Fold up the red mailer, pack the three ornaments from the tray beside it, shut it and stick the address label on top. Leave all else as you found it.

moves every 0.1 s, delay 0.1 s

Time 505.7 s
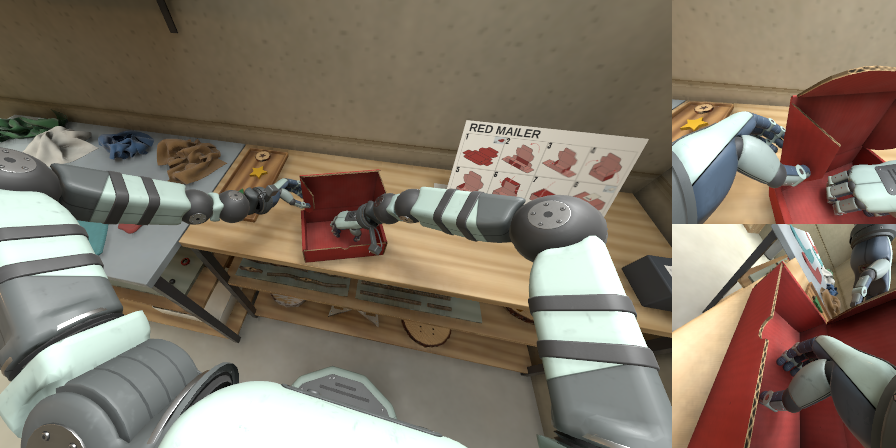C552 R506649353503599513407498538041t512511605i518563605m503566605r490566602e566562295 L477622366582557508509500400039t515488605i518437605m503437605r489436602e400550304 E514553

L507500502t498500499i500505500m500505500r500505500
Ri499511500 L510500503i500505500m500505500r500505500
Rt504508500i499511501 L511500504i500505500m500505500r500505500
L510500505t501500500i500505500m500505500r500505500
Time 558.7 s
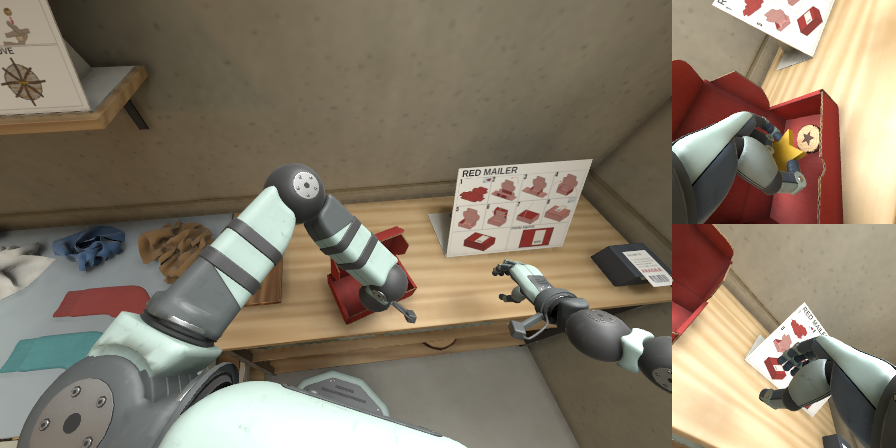C552 R593633306501597526505474596040t513513605i518566606m503566605r490566602e621576207 L529663319500600500461500408018t514482591i514441592m505462552r492464546e481566315 E514553

hold
hold
L498499500
hold
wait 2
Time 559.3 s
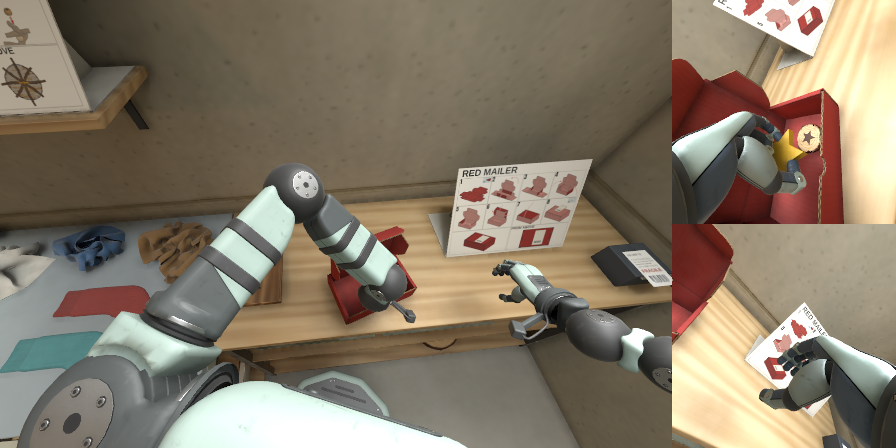C552 R593633306501597526505474596040t513513605i518566606m503566605r490566602e621576207 L529663319500600500461500408018t514482591i514441592m505462552r492464546e481566315 E514553

L494506510
L489513522
L485519529
L486521529
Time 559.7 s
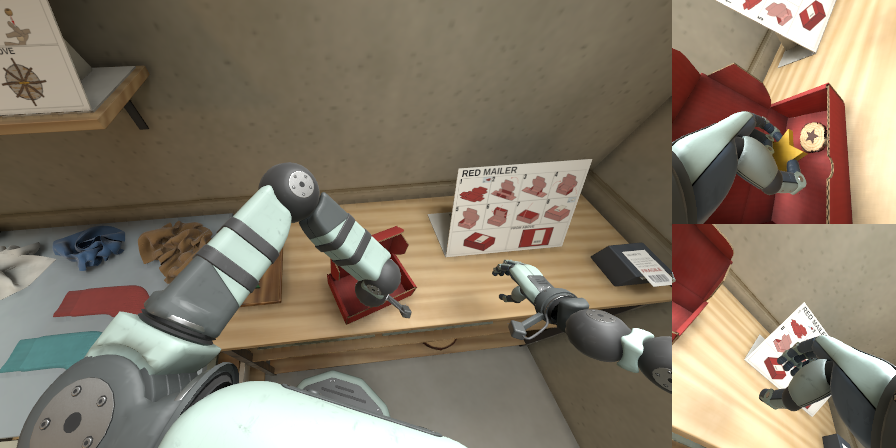C552 R593633306501597526505474596040t513513605i518566606m503566605r490566602e621576208 L527666323500600501461500408018t514482591i514441592m505462552r492464546e478568317 E514553

L490523521
L494524511
L497523503
L499521500
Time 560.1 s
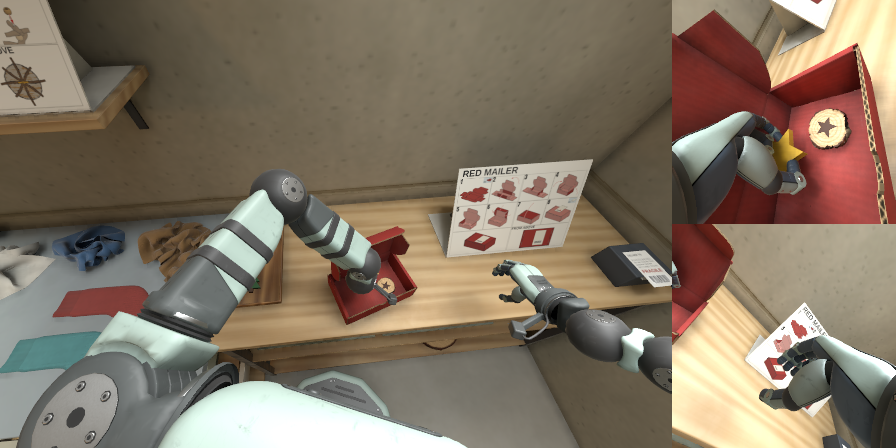C552 R593633306501597526505474596040t513513605i518566606m503566605r490566602e621576207 L523676332499600500461500408018t514482591i514441592m505462552r492464546e474573319 E514553

L499517499
L499512499
L499506499
hold
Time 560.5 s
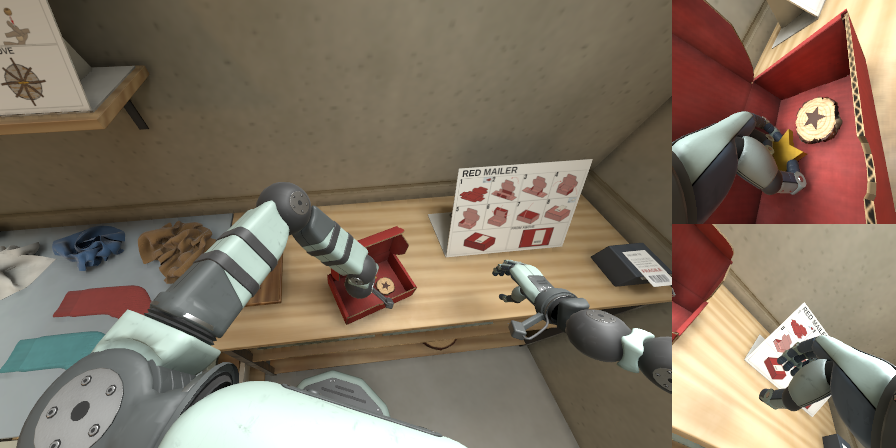C552 R593633306501597526505474596040t513513605i518566606m503566605r490566602e621576207 L523684333500600501461500408018t514482591i514441592m505462552r492464546e475579318 E514553

hold
hold
Lt500499500i501503499
Lt501500500i500501500
Lt500501500i500499500
